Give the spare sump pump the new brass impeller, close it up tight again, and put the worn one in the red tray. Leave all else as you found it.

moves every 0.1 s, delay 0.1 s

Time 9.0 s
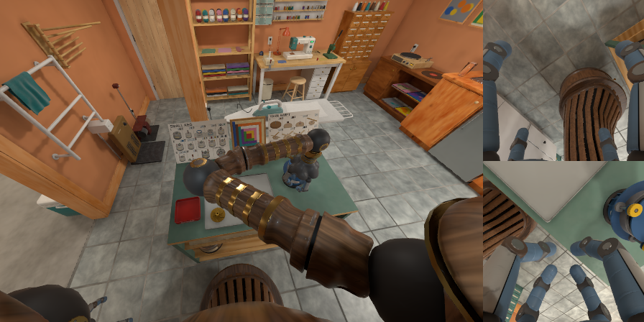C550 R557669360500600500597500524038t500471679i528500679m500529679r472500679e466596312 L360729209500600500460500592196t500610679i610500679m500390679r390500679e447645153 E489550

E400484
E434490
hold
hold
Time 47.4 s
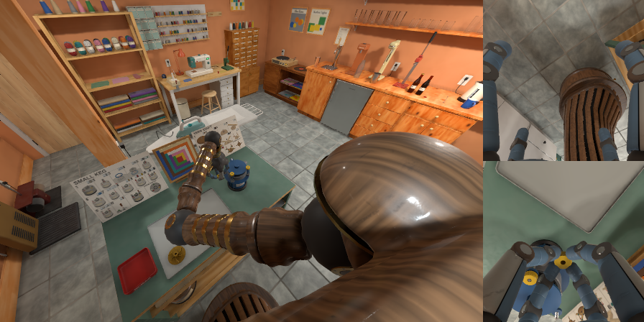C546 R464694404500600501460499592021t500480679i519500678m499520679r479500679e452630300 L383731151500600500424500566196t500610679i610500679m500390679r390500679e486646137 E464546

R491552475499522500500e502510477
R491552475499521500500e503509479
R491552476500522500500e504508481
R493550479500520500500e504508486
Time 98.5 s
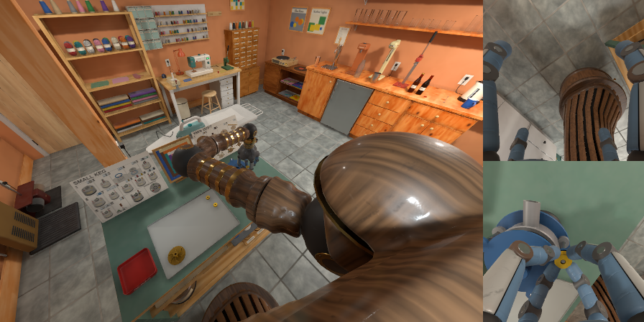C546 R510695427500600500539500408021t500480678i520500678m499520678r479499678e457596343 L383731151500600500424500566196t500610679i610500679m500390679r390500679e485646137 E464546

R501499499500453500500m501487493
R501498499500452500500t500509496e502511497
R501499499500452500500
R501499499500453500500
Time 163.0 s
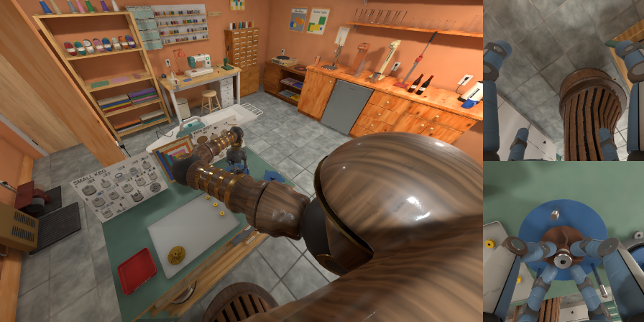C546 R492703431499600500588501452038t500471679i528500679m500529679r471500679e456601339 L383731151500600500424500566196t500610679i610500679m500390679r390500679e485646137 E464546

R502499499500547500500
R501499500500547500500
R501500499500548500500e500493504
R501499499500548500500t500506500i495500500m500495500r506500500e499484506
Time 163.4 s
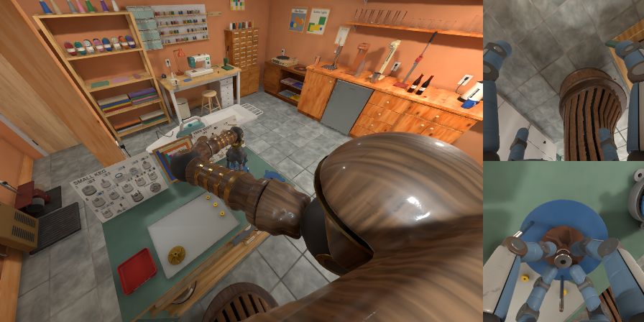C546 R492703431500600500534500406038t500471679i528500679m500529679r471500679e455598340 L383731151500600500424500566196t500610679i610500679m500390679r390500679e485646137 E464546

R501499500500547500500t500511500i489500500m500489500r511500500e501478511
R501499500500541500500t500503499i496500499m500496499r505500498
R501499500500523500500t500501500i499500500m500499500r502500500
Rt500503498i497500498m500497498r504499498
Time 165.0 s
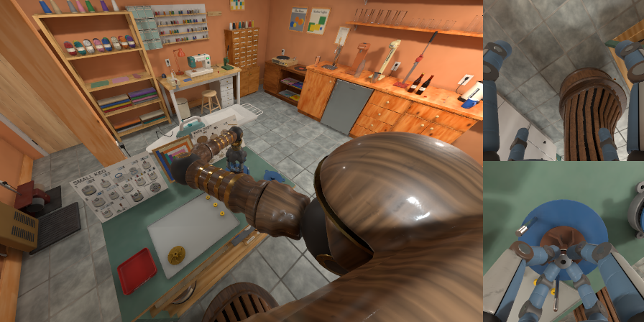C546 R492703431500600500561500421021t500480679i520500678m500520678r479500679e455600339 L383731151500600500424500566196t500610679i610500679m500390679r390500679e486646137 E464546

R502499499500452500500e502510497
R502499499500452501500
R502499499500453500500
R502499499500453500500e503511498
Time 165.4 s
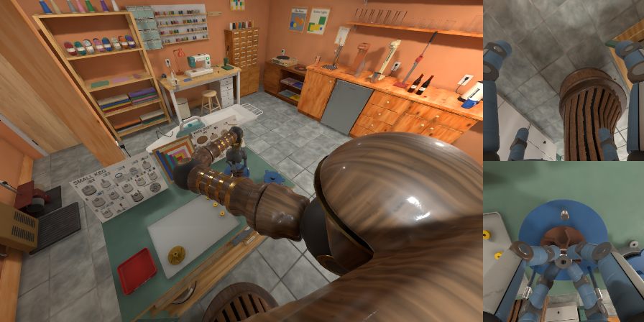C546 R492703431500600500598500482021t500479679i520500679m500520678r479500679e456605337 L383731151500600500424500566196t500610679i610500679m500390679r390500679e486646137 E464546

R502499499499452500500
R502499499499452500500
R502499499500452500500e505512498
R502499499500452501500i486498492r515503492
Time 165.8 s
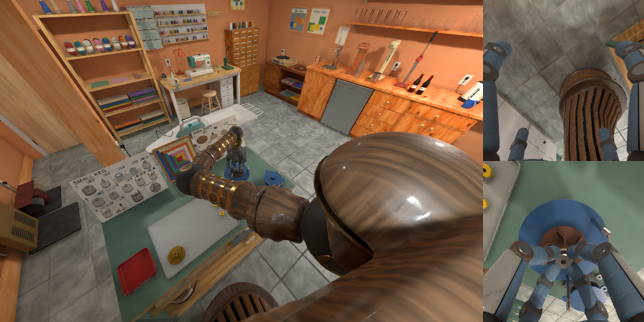C546 R492702431500600500585500552021t500480679i520500679m500520678r479500679e457610335 L383730151500600500424500566196t500610679i610500679m500390679r390500679e486646136 E464546

R502499499500451500500e505512498
R502499499500450500500
R502499500500450500500
R502499500500450500500e507513498
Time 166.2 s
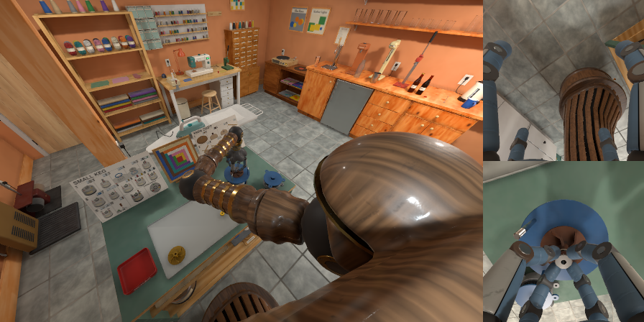C546 R492703431500600500526500597021t500480678i520500678m500521678r479501679e459616333 L383731151500600500424500566196t500610679i610500679m500390679r390500679e486646137 E464546

R502499500500451500500
R502499500500451500500
R502499500500450500500e509515497
R502499500500450500500
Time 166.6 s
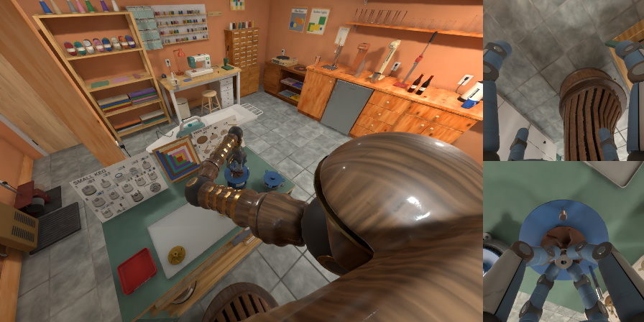C546 R492703431500600500453500588021t500480678i520500678m500521678r479501679e463623332 L383731151500600500424500566196t500610679i610500679m500390679r390500679e485646137 E464546

R502499500500450500500e510515498
R502499500500451500500
R502499500500451501500e511515498
R501499500500450501500
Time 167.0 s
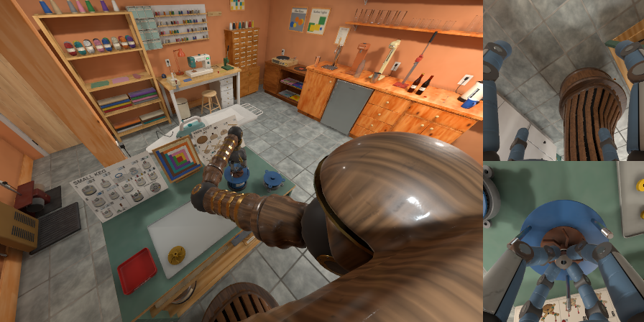C546 R492703431501600500405501531021t500480678i520500678m500521678r479501679e467630330 L383731151500600500425500566196t500610679i610500679m500390679r390500679e485646137 E464546

R501499500500449500500e513516498
R501499499500448500500t500507497i490498495m501490495r510501495
R502499499500448501500t500502499i497499499m500497499r503500499e514515498
R502499499500455501500t500499500i501500500m500501500r499500500
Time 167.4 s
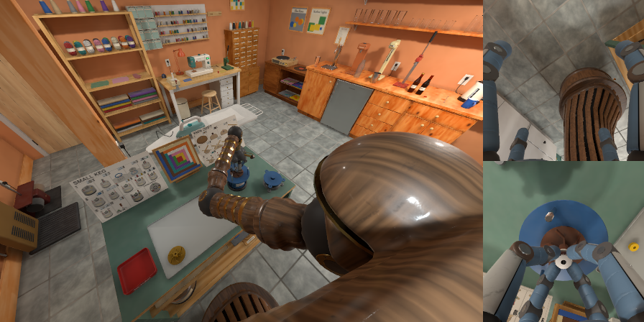C546 R492702431501600500411501455022t500480679i520500678m500521678r479501679e473637329 L383731151500600500424500566196t500610679i610500679m500390679r390500679e485646137 E464546

R501499499500492500500i502500500m500501500
R501500499500532500500t500498499m501502499r499501499e490489501
R501500500501550500500t500498499i503500499m500502499r498500499
R501499500500553500500t500493500i506500500m500506500r494499500e485482503
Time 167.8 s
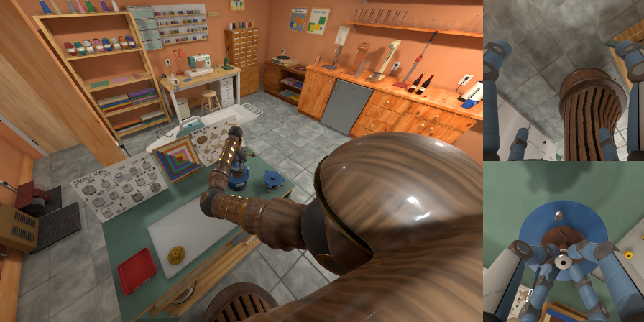C546 R492703431500600500408500460027t500477678i522500679m500524678r477502679e474638329 L383731151500600500424500566196t500610679i610500679m500390679r390500679e485646137 E464546

R501499499500551500500i506500500m500507500r494499500
R500499500500550500500m500504501r496499500e486482504
R501499500500550500500
R501499500500550500500e489482504
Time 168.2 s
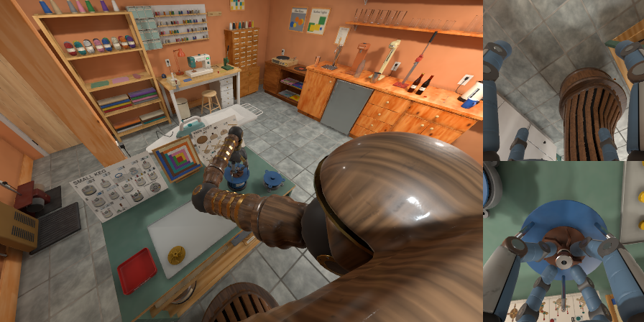C546 R492702431500600500407500537039t500471679i528500678m500530679r471500679e467631330 L383731151500600500425500566196t500610679i610500679m500390679r390500679e485646137 E464546

R501499499500549500500
R501499499500549500500e491483505
R502500499500550499500
R501499500500550500500
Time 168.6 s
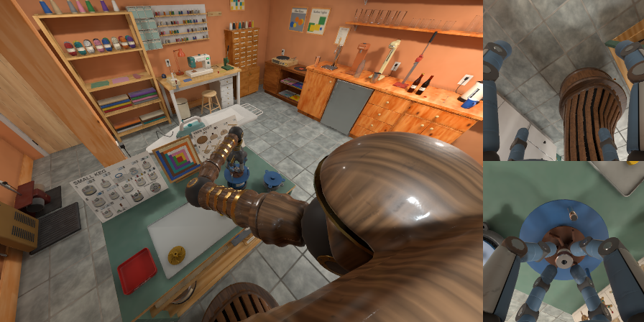C546 R492703431500600500458500591039t500471679i529500678m500529679r471500679e463624332 L383731151500600500424500566196t500610679i610500679m500390679r390500679e485646137 E464546

R501499500500549500500e493484506
R501499500500549500500
R501499499500550500500e494484506
R501499499500550500500
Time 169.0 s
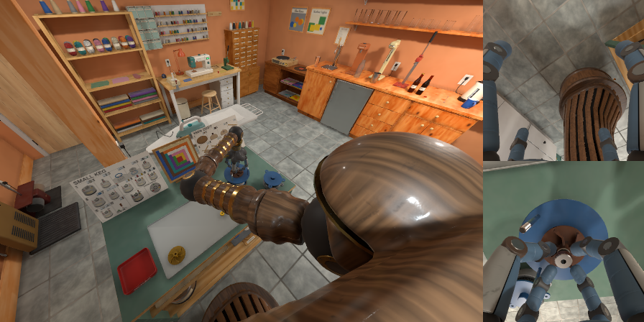C546 R492703431500600500532500595039t500471679i529500678m500529679r471500679e460617333 L383731151500600500424500566196t500610679i610500679m500390679r390500679e485646137 E464546

R501499500500549500500
R502500499500549500500e496486506
R501499500500548500500
R501499500500547500500
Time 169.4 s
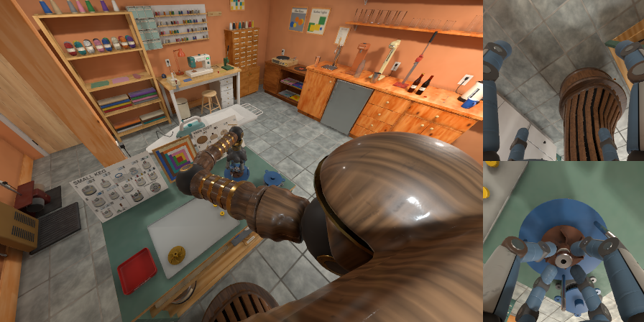C546 R492703431500600500588500547039t500471679i529500678m500529679r471500679e457611335 L383731151500600500425500566196t500610679i610500679m500390679r390500679e485646137 E464546

R501499499500547500500e497488504
R501499499500548500500
R501499500500548500500e497485504
R501500500500547500500e498483507
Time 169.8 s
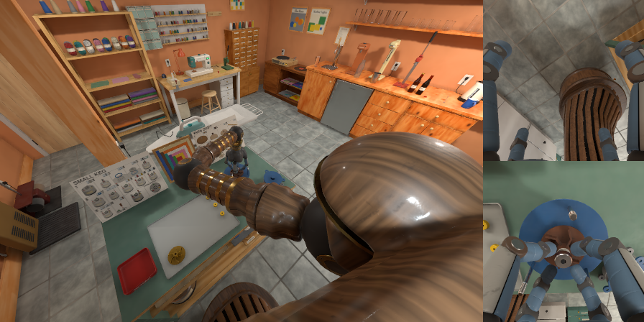C546 R492702431500600500597500476039t500471679i529500678m500529679r471500679e456605337 L383731151500600500424500566196t500610679i610500679m500390679r390500679e485646137 E464546

R500499500500547500500e498484506
R501499499500547500500
R502499499500547499500e499491503
R501499499500548500500
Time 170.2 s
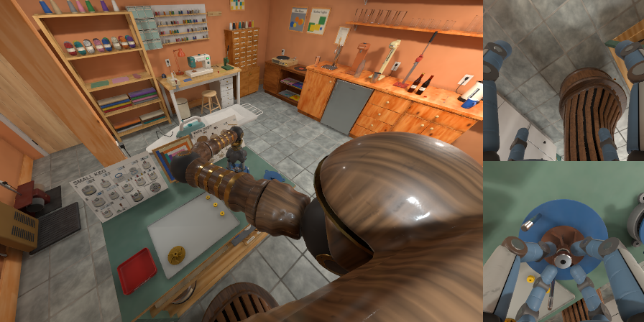C546 R492702431500600500557500418039t500471679i529500678m500529679r471500679e455599339 L383731151500600500424500566196t500610679i610500679m500390679r390500679e485646137 E464546

R501499500500548500500t500503500i498500500m500496499r503500500e500488505
R502500499500547500500t500509500i492500500m500490499r508500500e501480510
R501499500500546500500t500511500i489500500m500489500r511500500e501481509
R500499500500531500500t500502499i496500499m500496499r504500499
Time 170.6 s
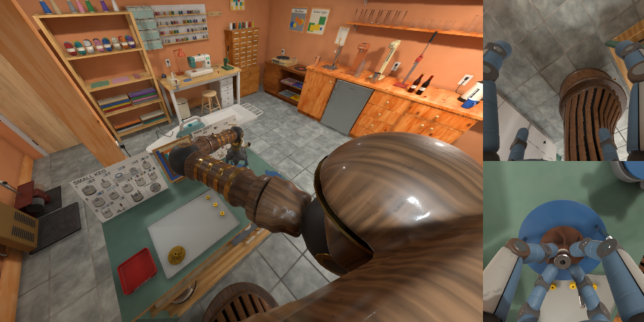C546 R492703431500600500488500401028t500477679i525500679m500524679r475500679e455593342 L383731151500600500424500566196t500610679i610500679m500390679r390500679e485646137 E464546

R501499499500512499500t500505497i492500496m500492496r508500496
R501500499t500508495i490500494m499488493r512499493
Rt500507497i493500496m499491495r509499495
R501499500500498500500m499492496
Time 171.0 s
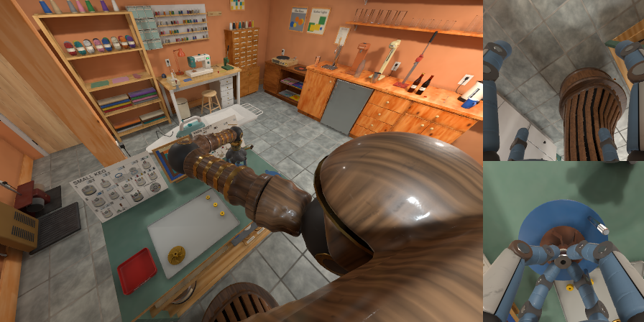C546 R492703431501600500468500405022t500479678i521500678m501520678r479500678e455591343 L383731151500600500424500566196t500610679i610500679m500390679r390500679e486646137 E464546

R502499500500483501500t500505497e501517494
R502498500500464501500e501527490
R501498499500455500500t500505497m500491495r509501495
R501498500500452500500t500507497i492499497m501490495r511501495
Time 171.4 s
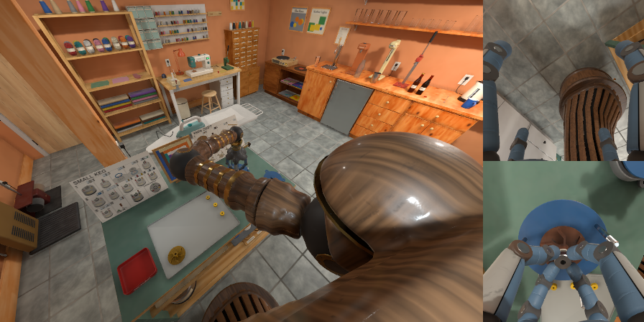C546 R492702431500600500504500400022t500479678i520501677m499520678r479499678e455597340 L383731151500600500424500566196t500610679i610500679m500390679r390500679e486646137 E464546

R501498500500452500500t500508496i490499496m501488494r512502494e502509497
R501498499500453501500i490498495r513502493
R501499499500453501500m501488493e502508498
R501498499500452500500
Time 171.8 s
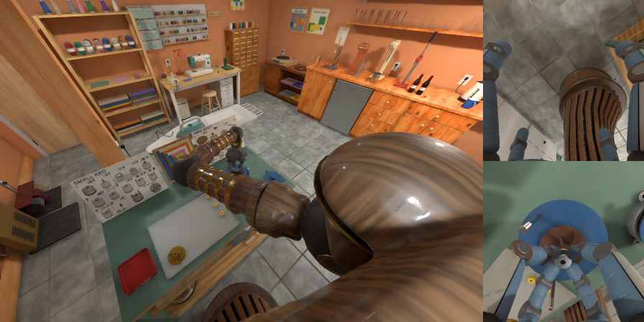C546 R492703431500600500569500428021t500479678i520500677m499520678r479499678e456602338 L383731151500600500424500566196t500610679i610500679m500390679r390500679e485646137 E464546

R501498499500452500500
R501498499500452500500e503510499
R501498499500453501500
R502498499500453501500
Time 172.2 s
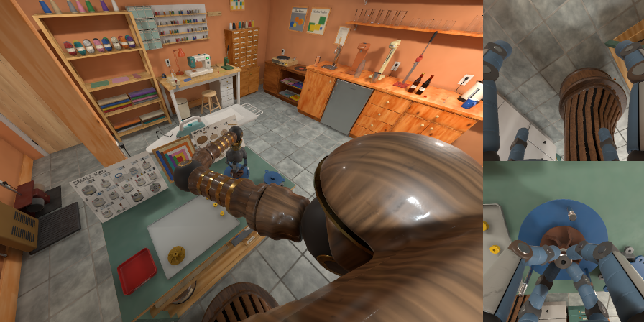C546 R492703431500600500600500493021t500479678i520500677m500520678r479499678e456607336 L383731151500600500424500566196t500610679i610500679m500390679r390500679e486646136 E464546

R502498499500452500500e504511498
R502498499500452500500
R501498499500452500500
R501498499500451500500e505512498
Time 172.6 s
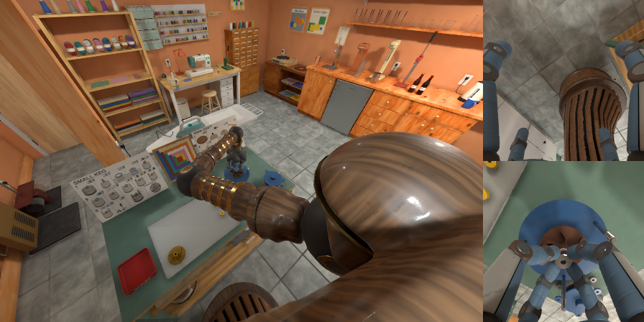C546 R492703431500600500579500561021t500479678i520500677m500520677r479500678e458612335 L383731151500600500424500566196t500610679i610500679m500390679r390500679e486646136 E464546

R502498499500450500500
R502498499500450500500
R502498499500451500500e507513498
R502499499500451500500
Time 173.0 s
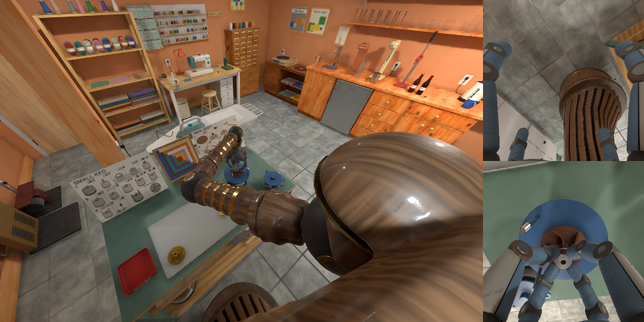C546 R492702431500600500515500599021t500479678i520500677m500520677r479500677e460619333 L383731151500600500424500566196t500610679i610500679m500390679r390500679e486646137 E464546

R501500500500450500500e508514498
R501500500499450500500t500508496m500488494r511500494
R502499500499451500500
R502499499500451500500e510516497
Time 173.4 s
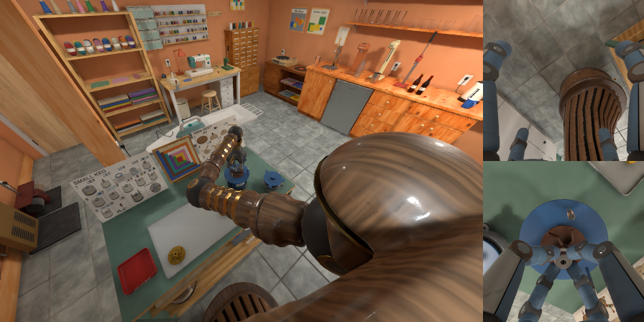C546 R492702431501600499443501582021t500479678i520500677m500520677r479500677e464625332 L383731151500600500424500566196t500610679i610500679m500390679r390500679e485646137 E464546

R502500499500450501500
R501499500500450501500e511515498
R501499500500452500500
R501500499500468500500
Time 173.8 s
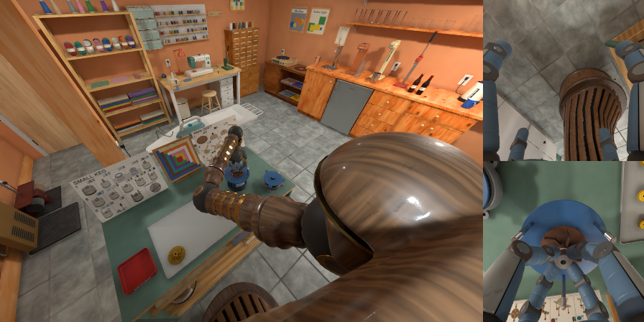C546 R492702431500600500402501520021t500479678i520500677m500520677r479500677e468632330 L383731151500600500425500566196t500610679i610500679m500390679r390500679e485646137 E464546

R502500499500487501500
Re499497501
Rt500506497i494499497m500492496r507500496
Rt500505497i495499497r507500497
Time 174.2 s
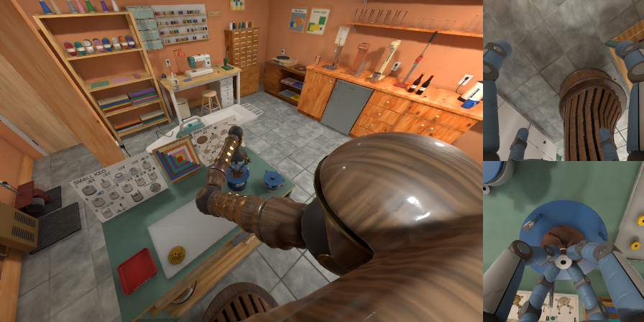C546 R492702431500600500400500499021t500479678i520500677m500520677r479500677e470635330 L383731151500600500424500566196t500610679i610500679m500390679r390500679e485646137 E464546

hold
R501491500
R501481499
R500467499
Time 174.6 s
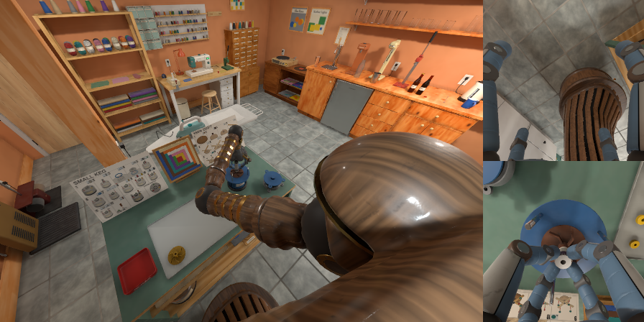C546 R492700431500600500400500500022t500479678i521500677m500520677r479499678e470634330 L383731151500600500424500566196t500610679i610500679m500390679r390500679e485646137 E464546

R499456497500501500500e489485503
R486463485500507500500t500507497i493499497m500491496r509501496e481486490
R470481470500516500500t500508496i492499496m500490495r510501495e476494472
R460497461499520499500t500509496i490499496m500488494r512500494e475499461
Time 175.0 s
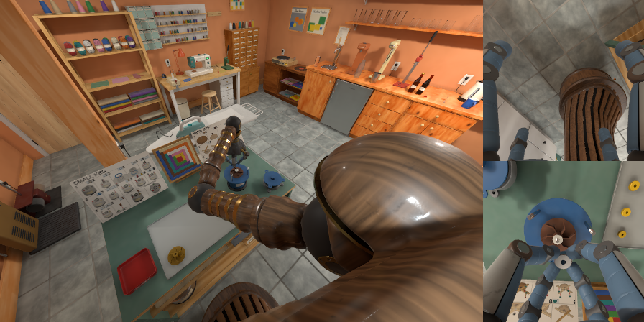C546 R487685427500600501400499508022t500479678i521499677m500520678r479500678e464629328 L383731151500600500424500566196t500610679i610500679m500390679r390500679e485646137 E464546

R458506459499521499500e477500457
R458514460499522500500e481501456
R461520461499521500500i490499495e484501457
R465528464499519500500e489503461
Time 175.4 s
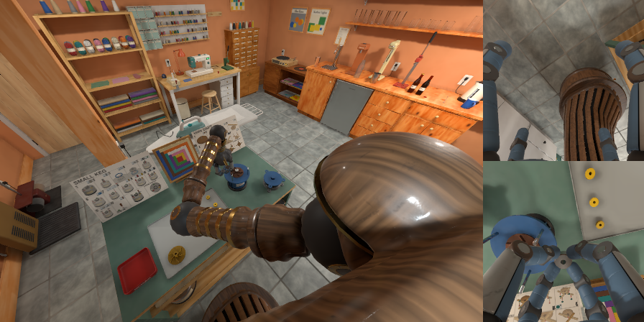C546 R469689410500600500408500540021t500479678i520499678m500520677r480499678e455630310 L383731151500600500424500566196t500610679i610500679m500390679r390500679e486646137 E464546

R468535468499516500500e494505465
R471541471499514500500e498507470
R472543472500514501500e500507472
R473544473500514501500e501507474
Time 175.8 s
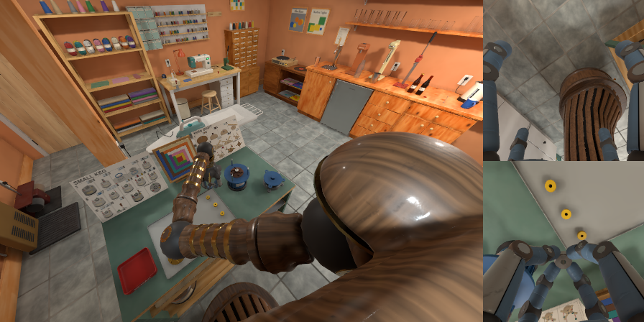C546 R454705396501600500421501561021t500479678i520499678m500520677r479499678e452632294 L383731151500600500424500566196t500610679i610500679m500390679r390500679e486646137 E464546

R473543473500514500500e501506478
R474544473500515500500e502506481
R476544475500515501500e503505485
R483541482500510501500e505507493
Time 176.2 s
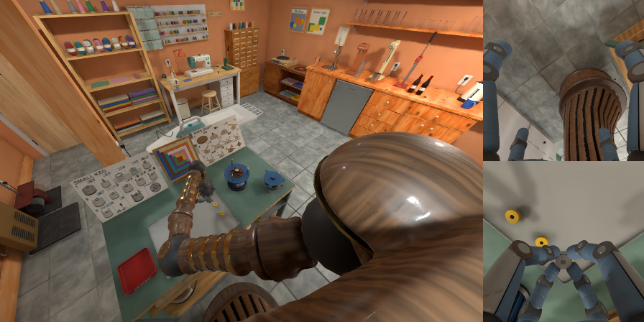C546 R442725384501600500437501577021t500479678i520499678m500520677r479499678e453635284 L383731151500600500424500566196t500610679i610500679m500390679r390500679e486646137 E464546

R491537490e507509499
R498529496
R500519499t500508496i492499496m500490495r510500495
R501508500t500503498i497500498m500496498r504500498
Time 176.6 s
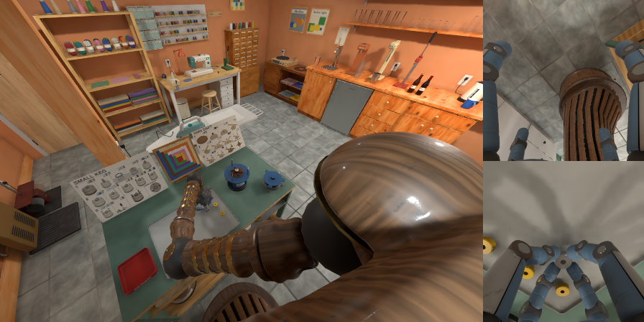C546 R438740380501600499441501581021t500479678i520499678m500520677r479499678e455638283 L383731151500600500425500566196t500610679i610500679m500390679r390500679e486646137 E464546

R501502499t500499500i501500500m500501500r499500500
Rt500499500i501500500m500501500
R501499500t500498500i502500500m500502500r498500500
Rt500498500i502500500m500502500r498500500
